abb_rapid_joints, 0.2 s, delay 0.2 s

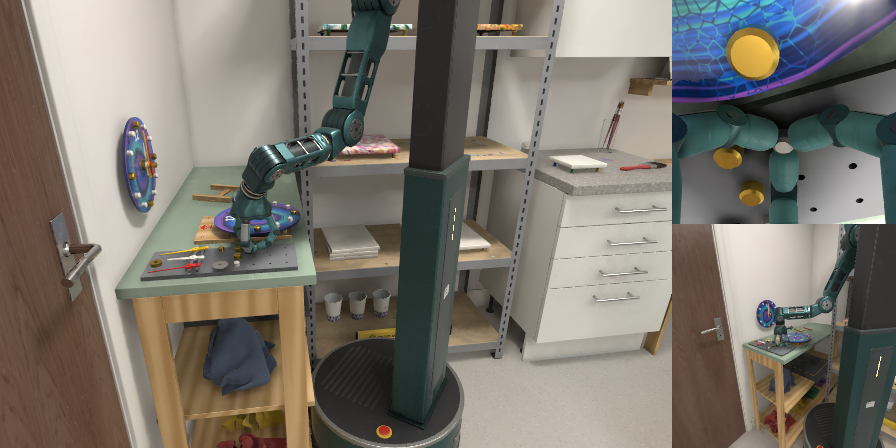R joints -80 17 71 -40 -88 -89, 215 377 869, -1 1 -100, -99 16 1, 9, tips 0 -13 136, 11 6 136, -11 6 137. Torso joints 826. Base. Camera -448 1109 1330, 47 -80 -38, -86 -50 0
MoveAbsJ [-80.3,16.9,71.1,-39.7,-87.8,-89.1], vmax, fine, tool0;
g_MoveTo 9.0;
Set_thumb [0.0,-13.4,136.3];
Set_index [10.6,6.1,136.4];
Set_middle [-11.1,6.4,136.5];
Set_torso [826.1];
Set_base [0.0,0.0,0.0];

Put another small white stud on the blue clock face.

MoveAbsJ [-75.6,17.2,81.1,-39.9,-96.7,-95.1], vmax, fine, tool0;
g_MoveTo 0.0;
Set_thumb [0.0,-6.9,131.2];
Set_index [0.3,0.5,128.1];
Set_middle [-0.7,0.7,128.4];
Set_base [0.1,0.0,0.0];
